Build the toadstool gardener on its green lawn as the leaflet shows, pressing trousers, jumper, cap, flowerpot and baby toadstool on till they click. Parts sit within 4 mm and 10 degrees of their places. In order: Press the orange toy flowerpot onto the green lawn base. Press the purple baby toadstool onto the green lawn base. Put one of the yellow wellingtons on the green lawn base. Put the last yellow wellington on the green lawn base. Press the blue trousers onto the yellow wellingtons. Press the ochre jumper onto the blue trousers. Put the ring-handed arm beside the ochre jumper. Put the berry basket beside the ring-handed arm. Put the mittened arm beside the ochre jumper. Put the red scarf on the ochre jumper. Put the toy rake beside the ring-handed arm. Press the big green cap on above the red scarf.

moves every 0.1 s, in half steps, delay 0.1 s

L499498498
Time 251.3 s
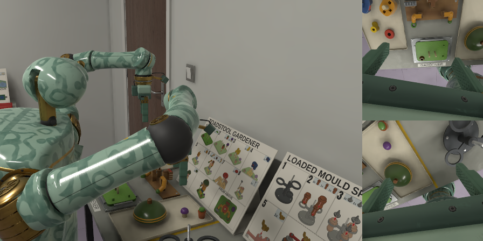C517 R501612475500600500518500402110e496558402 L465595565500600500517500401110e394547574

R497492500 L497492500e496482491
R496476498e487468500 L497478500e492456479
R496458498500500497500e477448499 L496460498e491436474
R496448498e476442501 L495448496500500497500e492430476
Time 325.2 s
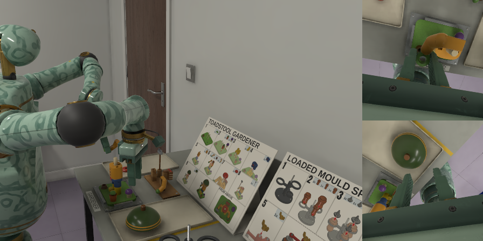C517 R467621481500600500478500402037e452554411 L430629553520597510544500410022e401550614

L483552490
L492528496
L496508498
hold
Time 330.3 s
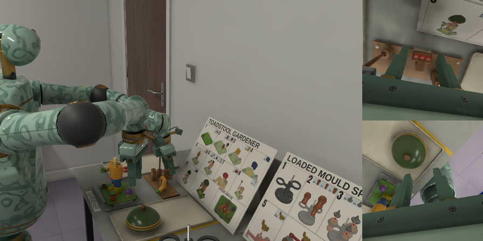C517 R467621481500600500478500402037e452554411 L491653567520597511544501410049e417581593

hold
L499500498
L497500500500500500460
L498500501500500500460
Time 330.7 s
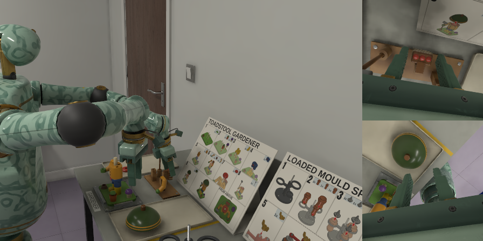C517 R467621481500600500478500402037e452554411 L491654567520597511544501410049e417582593

L500498500500500500460
hold
hold
hold
L500470500
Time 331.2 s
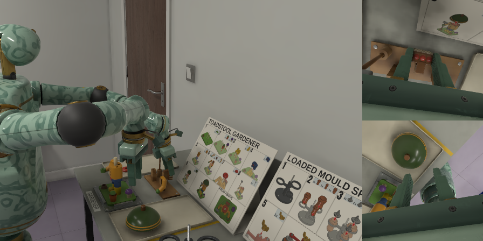C517 R467621481500600500478500402037e452554411 L491654567520597511544501410033e417582593

L497442500
L475424486500500497500
L447426472
L420436460502500499500
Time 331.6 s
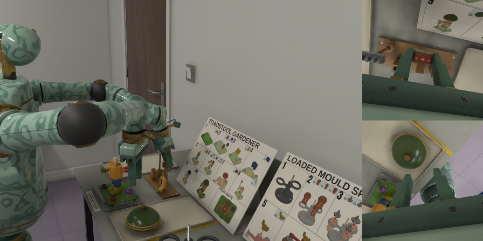C517 R468621481500600500478500402037e452554411 L488643565522597512544501410033e417576596

L408448456503500498500
L403460453503500498500
L399464451502500499500e484440512
L399470451502500499500
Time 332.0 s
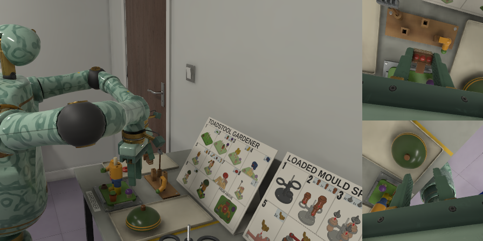C517 R467621481500600500478500402037e452554411 L469632556525596513544501410033e412564604

L403476453502500499500
L424490464502500499500
L451504477
L476506488
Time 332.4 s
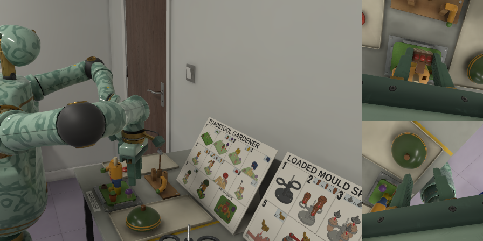C517 R467621481500600500478500402037e452554411 L452629548527595515544501410033e410553603

hold
hold
hold
L494510499498498501500
L489520498
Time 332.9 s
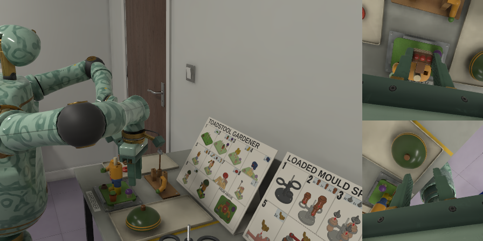C517 R467621481500600500478500402037e452554411 L450629547527595514544501410033e410553602

L492520499498498501500
L497516500
L500514500
L498514501
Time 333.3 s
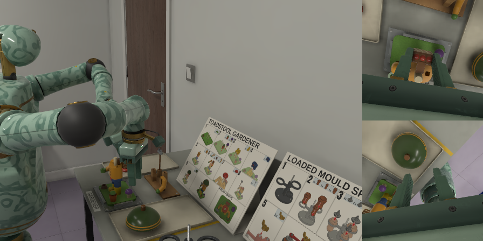C517 R467621481500600500478500402037e452554411 L449633547526596514545501411033e411555603

L497516500
L499516498
L499510498
hold
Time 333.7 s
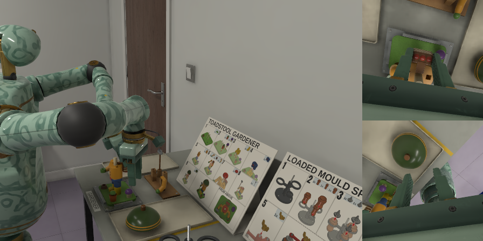C517 R467621481500600500478500402037e452554411 L449637547526596514545501411033e412558602

hold
L498500501500500500510
hold
hold
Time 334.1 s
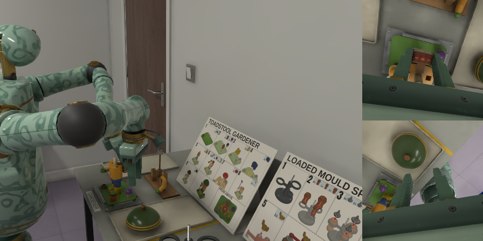C517 R467621481500600500478500402037e452554411 L449637547525596514545501411043e412558602

hold
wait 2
R505506524500492497500 L498476501
R512514553501480494500 L498454507500500503504
R518522579503470490500 L493454538498500507500
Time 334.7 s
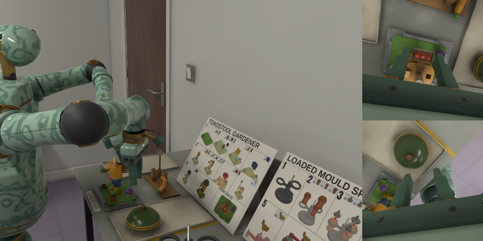C517 R468622484501600501482501402037e453554412 L449634547525596514545501411043e411556603

R522528593503462488500 L491468572494498509507
R523530602503460488500 L488478591492496513500
R523532605506460488500 L485484598494498515504
R523536602508460487500 L485492601494498515500
